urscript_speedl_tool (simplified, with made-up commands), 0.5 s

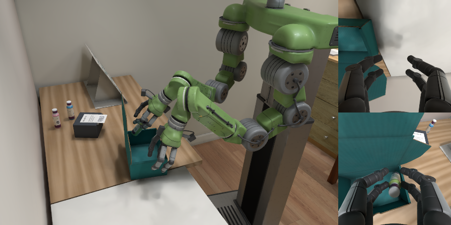R -109 608 983, -66 74 12, -2 -19 98, 24, tips 18 -20 147, 18 20 146, -18 21 147, -18 -21 147. L -27 623 741, -40 91 -10, 23 0 -97, 54, tips 18 35 147, 18 -35 146, -18 -34 146, -18 35 146. Base. Camera 773, 1 50 87, 100 -2 0

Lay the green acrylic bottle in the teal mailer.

right: speedl(in_tool([-0.082, -0.058, 0.130, -0.02, 0.00, -0.43]), a=5)
right: rq_move(207)
right: set_thumb([0.000, 0.000, 0.000])
right: set_index([0.000, 0.000, 0.000])
right: set_middle([0.000, -0.003, 0.000])
right: set_ring([0.000, 0.002, 0.000])
left: speedl(in_tool([0.000, 0.001, 0.000, 0.00, 0.00, 0.00]), a=5)
left: rq_move(145)
left: set_thumb([0.000, 0.000, 0.000])
left: set_index([0.000, 0.000, 0.000])
left: set_middle([0.000, 0.000, 0.000])
left: set_ring([0.000, 0.000, 0.000])
set_base([0.000, 0.000, 0.000])
